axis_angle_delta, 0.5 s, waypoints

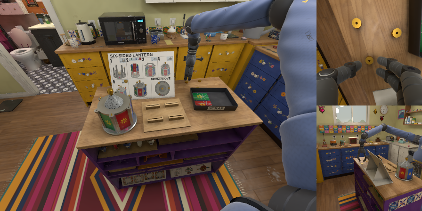R 940 -403 61, 0 0 -100, -92 39 0, 35, tips 0 -30 176, 15 28 178, -15 28 178. Camera 139 -21 554, 72 -13 -68, -18 -98 0

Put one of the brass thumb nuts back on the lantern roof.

position: 0.1 0.0 -1.3; rotation: -0.09 -0.69 0.72 0.3; gripper: 2.4; thumb: 0.0 0.5 -0.1; index: 0.0 -0.5 -0.1; middle: 0.0 -0.4 0.0
